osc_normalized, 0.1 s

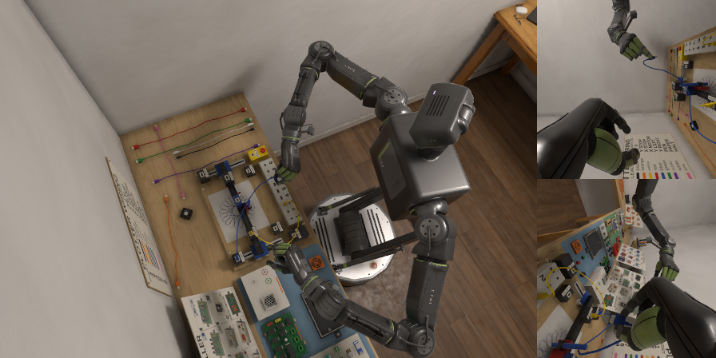R 450 -68 239, 62 34 -71, -29 94 20, 6, tips 16 31 125, 16 58 126, 7 45 65, -10 43 57, -22 41 52. L 530 199 314, 80 -34 -49, 21 93 -31, 14, tips 15 -26 125, 16 -67 126, 7 -43 74, -10 -40 66, -22 -39 59. Base. Camera 609 400 1424, -10 -37 -92, -98 18 3

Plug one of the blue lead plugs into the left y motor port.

[0.028, 0.039, 0.089, 0.042, 0.043, 0.003, 1.00, 0.000, 0.000, 0.000, 0.000, 0.000, 0.000, 0.000, 0.000, 0.000, 0.000, 0.000, 0.000, 0.000, 0.000, 0.000, -0.035, -0.025, 0.049, -0.067, -0.090, -0.126, 0.71, 0.000, 0.000, 0.000, 0.000, 0.000, 0.000, 0.000, 0.000, 0.000, 0.000, 0.000, 0.000, 0.000, 0.000, 0.000, 0.000, 0.000, 0.000]
